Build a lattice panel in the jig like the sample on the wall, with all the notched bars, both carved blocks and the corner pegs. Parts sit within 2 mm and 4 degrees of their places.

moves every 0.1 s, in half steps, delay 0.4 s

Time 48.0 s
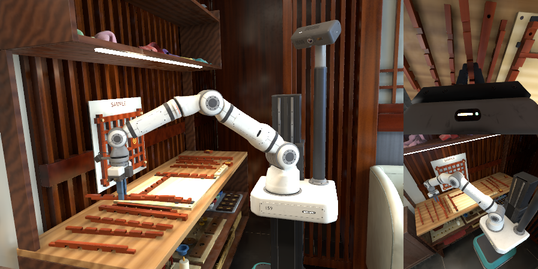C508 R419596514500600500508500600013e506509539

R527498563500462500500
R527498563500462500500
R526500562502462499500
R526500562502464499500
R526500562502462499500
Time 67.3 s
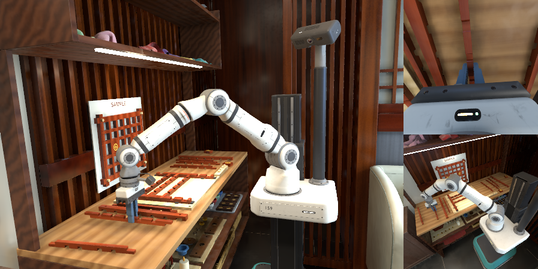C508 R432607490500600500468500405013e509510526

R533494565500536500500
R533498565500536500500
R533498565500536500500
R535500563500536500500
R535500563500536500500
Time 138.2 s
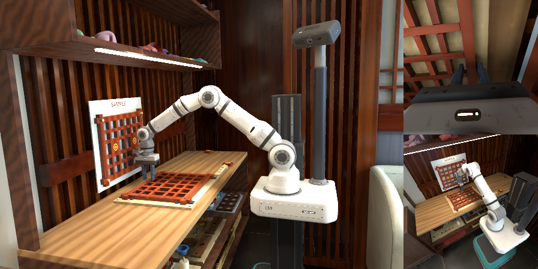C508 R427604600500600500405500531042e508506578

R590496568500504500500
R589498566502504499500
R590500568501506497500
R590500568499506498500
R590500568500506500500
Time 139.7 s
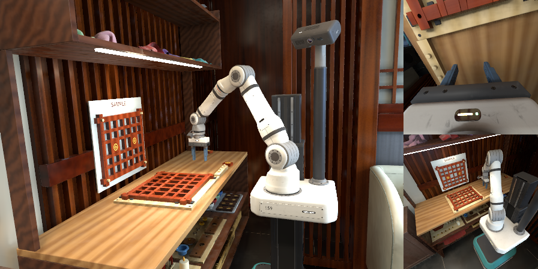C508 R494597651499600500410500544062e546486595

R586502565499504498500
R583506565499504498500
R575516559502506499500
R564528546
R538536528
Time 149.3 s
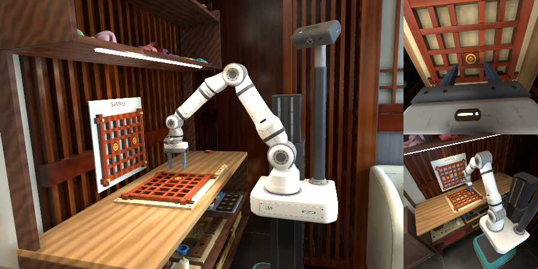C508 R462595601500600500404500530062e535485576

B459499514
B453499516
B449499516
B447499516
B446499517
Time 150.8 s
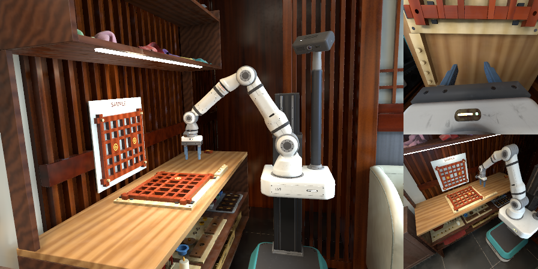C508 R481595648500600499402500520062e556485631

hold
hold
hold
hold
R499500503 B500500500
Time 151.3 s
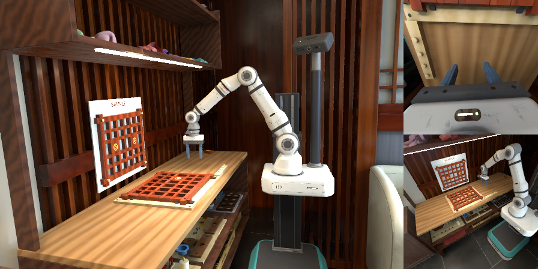C508 R482595653500600499402500520062e557485634

R504500521500502500500
R508500545500504500500
R514500572500508500500
R517502594500510500500
R518502608500510500500
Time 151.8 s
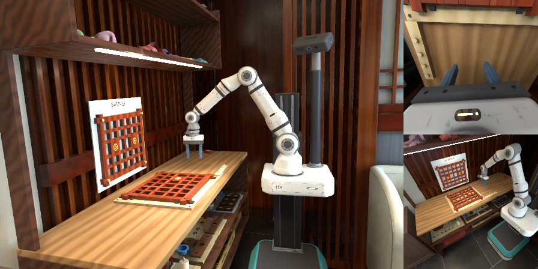C508 R482595653500600500402500520062e557485635

R519502612500512500500
R522500613502512499500
R522502613502512499500
R520502614502510499500
R520502614500512500500
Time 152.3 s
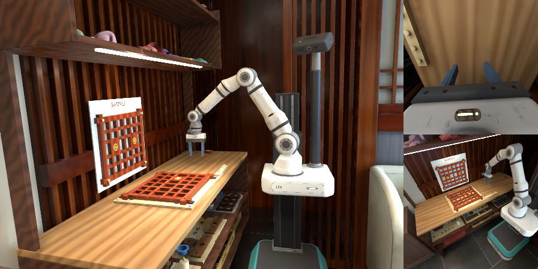C508 R486596676500600499404500527062e557487645

R522502613501512502500
R522502613503512501500
R520502614502512499500
R517500613502510499500
R520500614500510500500
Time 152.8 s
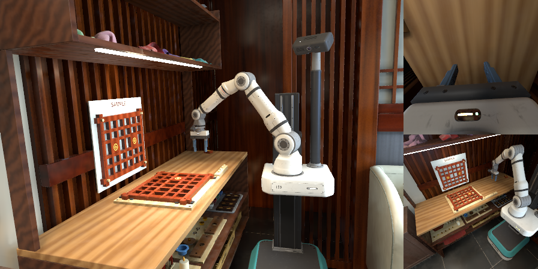C508 R491596706500600499407500538062e556493659

R522502613501512502500
R522504613503512501500
R520502611502512499500
R518502610500512500500
R518506608500510500500
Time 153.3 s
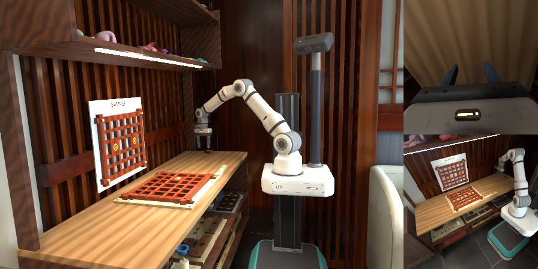C508 R496596736500600499411500547062e556503676

R518518596502510499500
R515528581503508501500
R508538552
R503538522501502502500
R499524503
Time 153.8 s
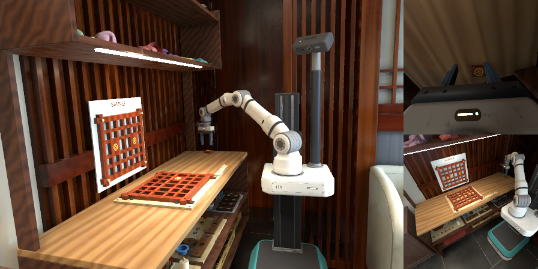C508 R501598765500600499417501555062e555522693

hold
hold
hold
hold
hold
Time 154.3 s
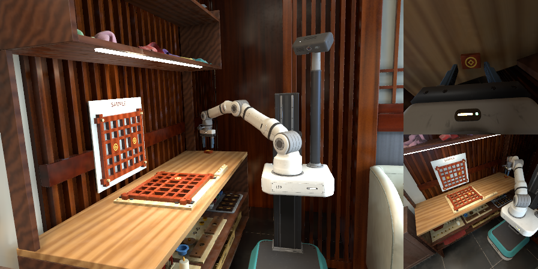C508 R503606774499600500419500558062e554530698

R499512498
R497526499499502498500
R497532499
R500528500
R502514499
R500504500
hold
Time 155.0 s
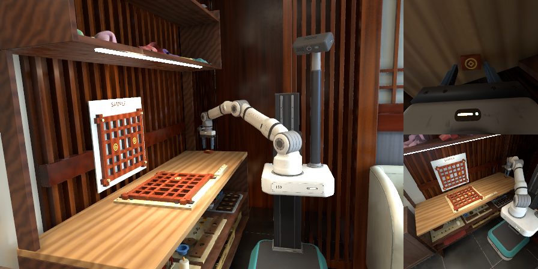C508 R502609774500600500419500559062e553532699

R500500500500500500460
R500500500502500499460
R500500500502500499460
R499498498500500500460
R502498499500500500490
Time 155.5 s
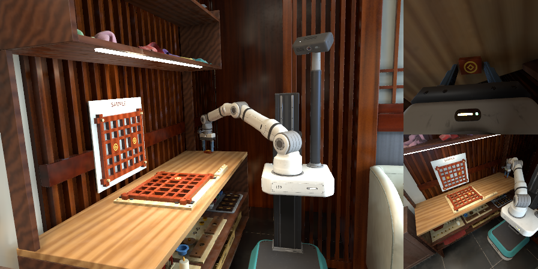C508 R502612774500600500419500559062e553533699

R500500500500500500490
R500500500500500500490
hold
hold
hold
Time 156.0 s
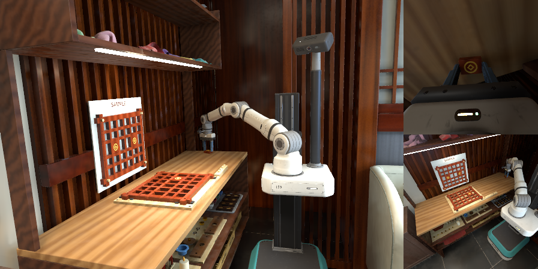C508 R502612774501600500419500559052e553533699

hold
R500478500
R499454496
R496426486
R492416469500498500500
R483432437500496500500
R476462406500496500500
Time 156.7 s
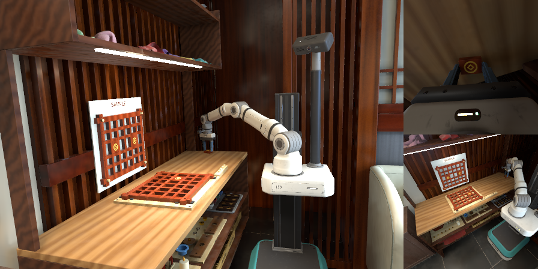C508 R502609774501600500419500559052e554531698

R471484387500496500500
R470494386500494500500
R471498387
R471500387497496499500
R471500387497494499500
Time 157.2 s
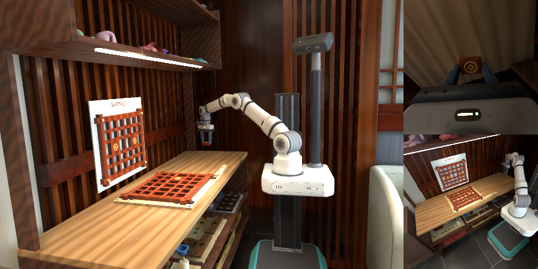C508 R498594758500600501418500557052e554512685

R471500387498494501500
R470498386500496500500
R471498387500496500500
R471500387500494500500
R471500387498494501500
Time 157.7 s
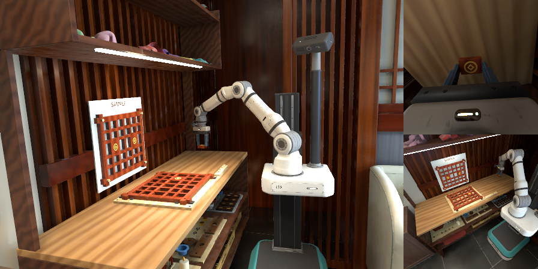C508 R491594729500600500415500553052e554499668

R470498388498496501500
R471498387499496498500
R471500387499494498500
R471500387
R471500387498496501500
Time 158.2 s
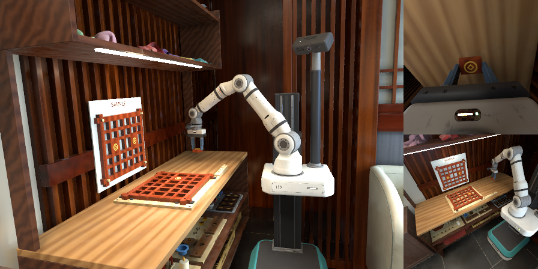C508 R483594699500600501413500549052e554492653

R471500387498494501500
R470498388
R470498388500496500500
R471500387500494500500
R471500387
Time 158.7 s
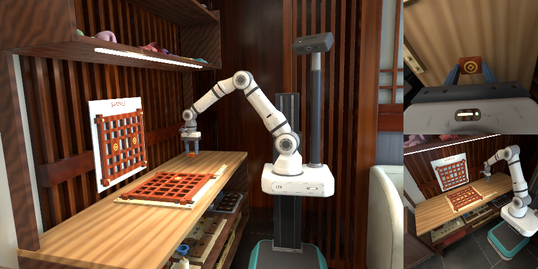C508 R476594669500600500411500546052e552489640

R471500387498496501500
R470500388497494499500
R471500387497494499500
R471500387500496500500
R471500387500496500500
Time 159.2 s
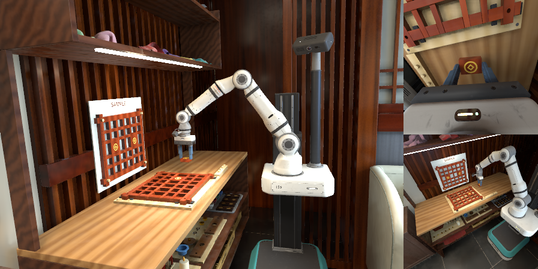C508 R469594639500600501409500542052e549490628

R468500387498494501500
R470500388
R471498387498496501500
R471500387500494500500
R471502387500494500500
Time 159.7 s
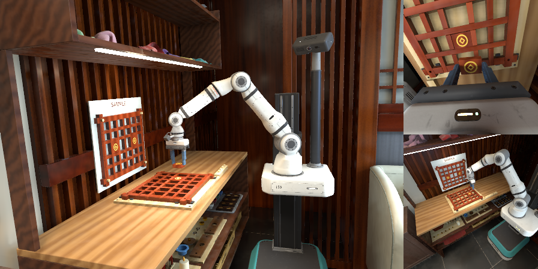C508 R461594609501600501407500538052e543494615

R472504392
R473506398498496501500
R476518413498496501500
R483530430
R490536459498498501500
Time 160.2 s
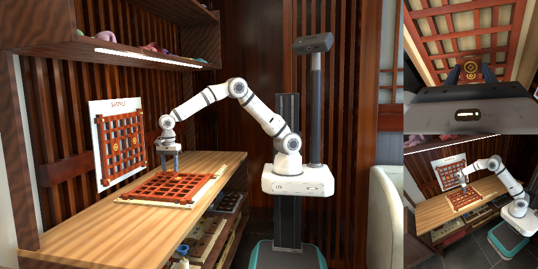C508 R454594579501600501406500533052e536502602

R496532486
R500522500
R501512502
hold
hold
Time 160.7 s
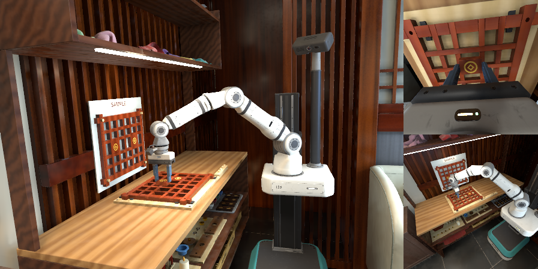C508 R449601561500600500405500531052e531511594

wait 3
R500500500
R500502500
R500506500
R500510500
R500512500
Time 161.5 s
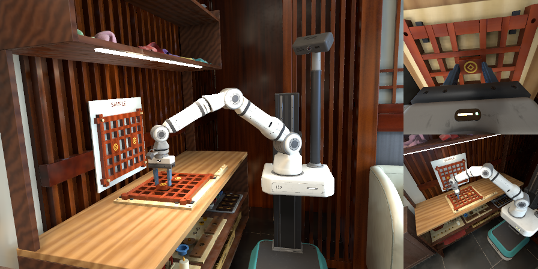C508 R449603562500600500405500531052e530511594

R502514499
R502516499
R500514500
R500508500
hold
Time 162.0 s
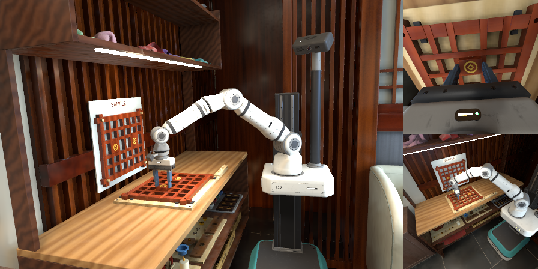C508 R449605562500600500405500531052e530512593

hold
hold
R500500500500500500510
hold
hold
hold
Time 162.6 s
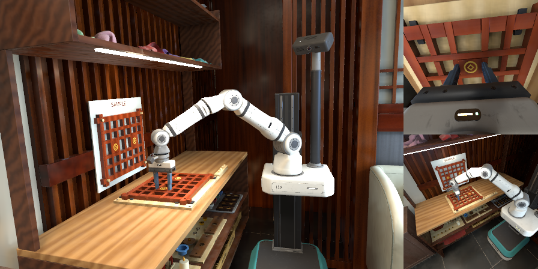C508 R449608562500600500405500531052e529513593

hold
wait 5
R502478503500500500460
R508458509
R531448532
R556456556
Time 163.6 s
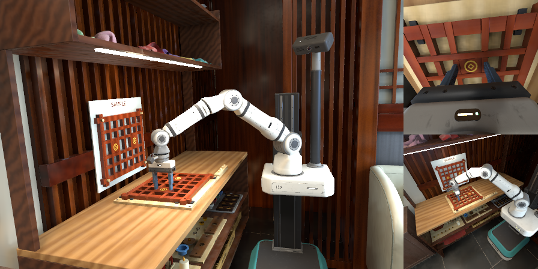C508 R449608561500600500405500531062e529513593

R573470574
R580488581
R581498583
R582498585
R581498583
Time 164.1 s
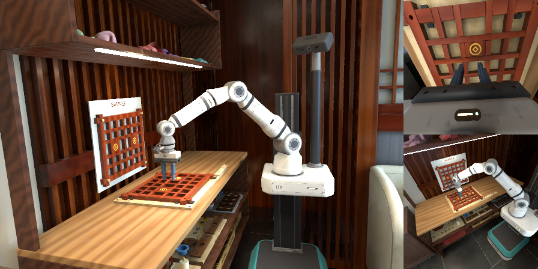C508 R459597572500600499405500531024e539500600

R581500583
R581500583
R583500582
R583498582
R581500583
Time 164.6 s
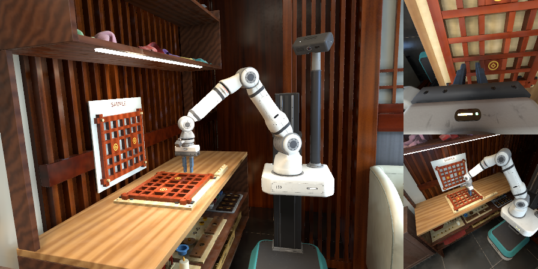C508 R481597594500600499405500531022e556486611

R581500583
R579504580
R572512572
R560524561
R535534539
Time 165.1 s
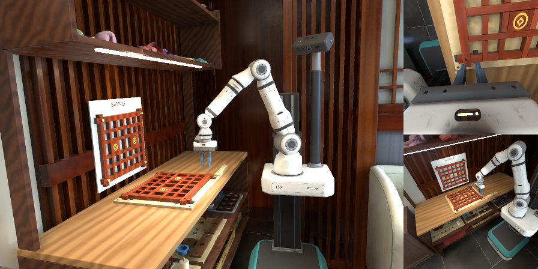C508 R502597616500600499405500531022e572478621

R515538516
R502526503
R500510500
hold
hold
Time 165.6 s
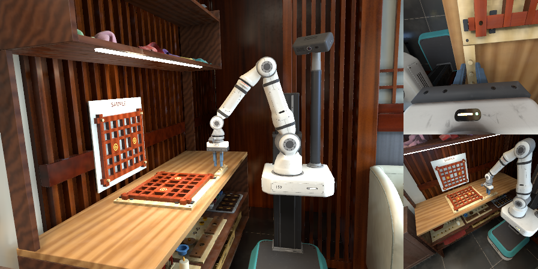C508 R515604629500600499405500531022e577476625

hold
R500508500
R501518502
R501522502
R500520500
hold
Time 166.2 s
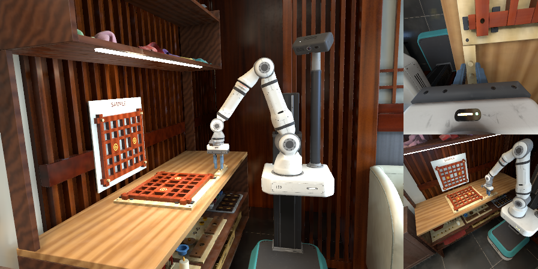C508 R515605629500600500405500531022e575477625

R500504500
hold
R500500500500500500478
hold
hold
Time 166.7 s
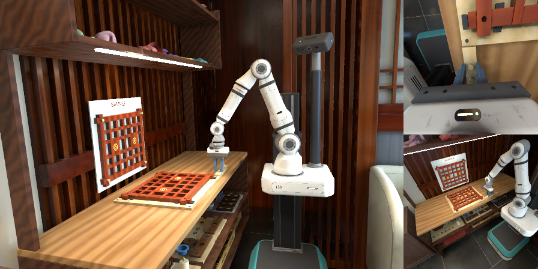C508 R515610629500600500405500531022e572478625

hold
hold
hold
hold
hold
R500482500
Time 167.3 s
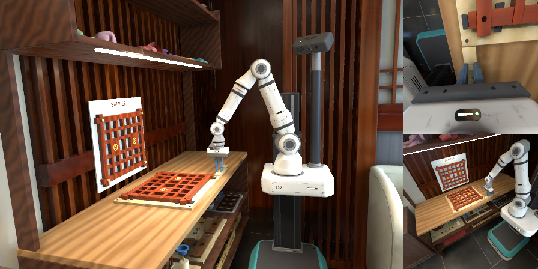C508 R515610629500600500405500531012e572478625

R499462498
R492440488
R481432474
R463450450
R448476431
R443500425
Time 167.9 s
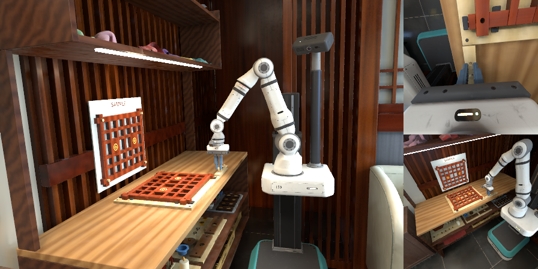C508 R514603629500600500405500531012e577476624

R450514435
R468524459
R485526481
R497518495
R500510500
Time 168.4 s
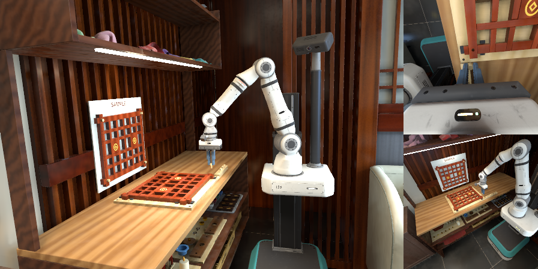C508 R502597613500600500405500531012e572478619

R500504500
hold
hold
hold
hold
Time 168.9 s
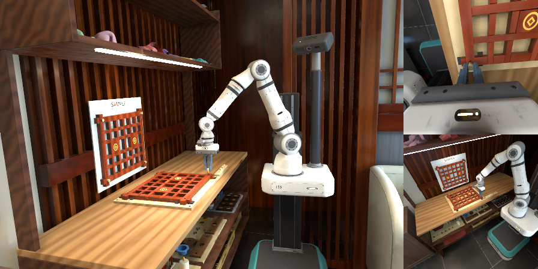C508 R500601610500600500405500531012e568479618

R500502500
R500504500
R500508500502500499500
R500510500
R500514500
R500516500
R500518500
R500516500
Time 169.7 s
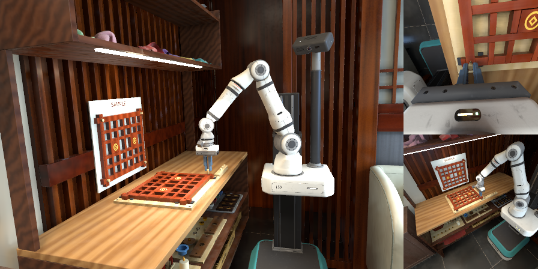C508 R500603610500600500405500531012e567480618

R500514500
R500510500
hold
hold
R500502500500500500511
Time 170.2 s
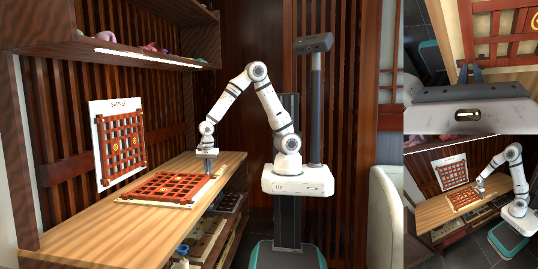C508 R500607610500600500405500531012e564481617

R500500500
hold
hold
hold
hold
hold
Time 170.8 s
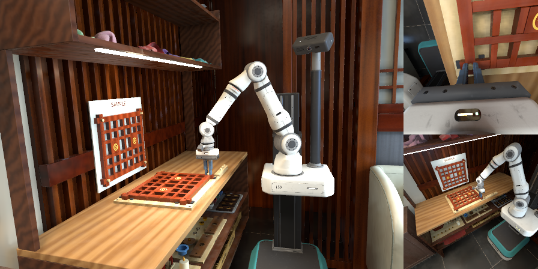C508 R500607610500600500405500531022e564481617

hold
R503482505
R509464513
R525458541
R542466568
R553482585
R557494590
R552508586
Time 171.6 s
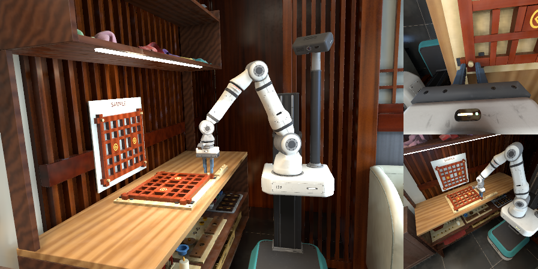C508 R503602614500600500405500531023e569479619

R545516576500500500500
R530526550
R515530523
R504522507
R501510502
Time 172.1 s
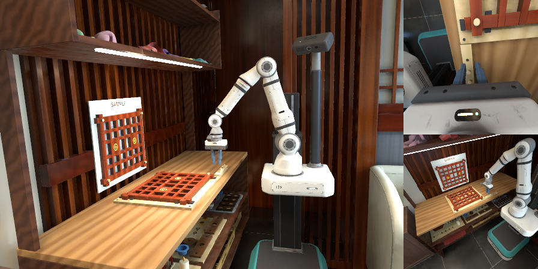C508 R515600634500600500405500531023e580475626

hold
hold
hold
R500508500
R500518500
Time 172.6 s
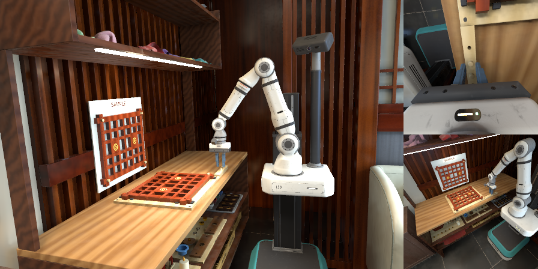C508 R518605639500600500405500531023e577476628

R501522502
R501520502
hold
hold
R500500500
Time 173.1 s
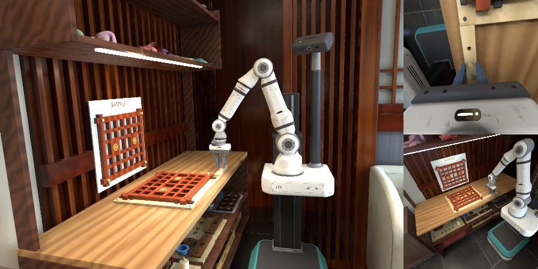C508 R518608639500600500405500531023e575477628

R500500500500500500478
hold
hold
hold
hold
hold
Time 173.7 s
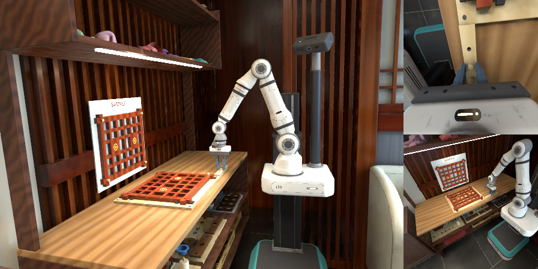C508 R518610639500600500405500531017e574477628

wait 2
R500480500
R497456499
R486432497
R467422498
R435438495
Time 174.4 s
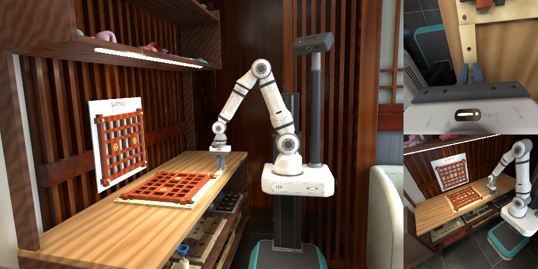C508 R518609639500600500405500531012e575477628

R405464491
R387488488
R384496491
R386500491
R385502489
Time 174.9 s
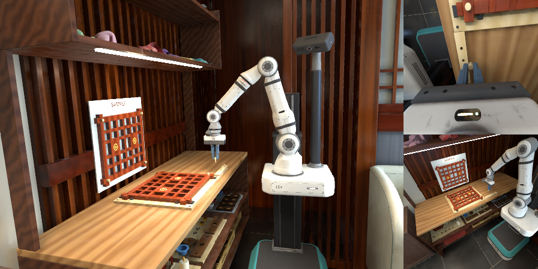C508 R505593638500600500405500531012e577476627

R385502489
R385500489
R386500491
R388502490
R390504489
